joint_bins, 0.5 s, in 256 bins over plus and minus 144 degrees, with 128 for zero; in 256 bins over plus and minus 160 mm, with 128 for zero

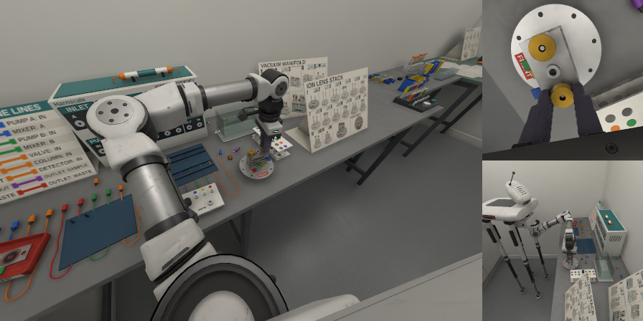R joints -27 113 86 104 67 88 -169, 664 -225 115, 0 0 -100, 100 3 0, 23. Torso joints 612. Base. Camera 248 -21 506, 67 -18 -71, -26 -96 0

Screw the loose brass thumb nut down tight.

129 122 124 128 132 133 179 1 128 128 128 128
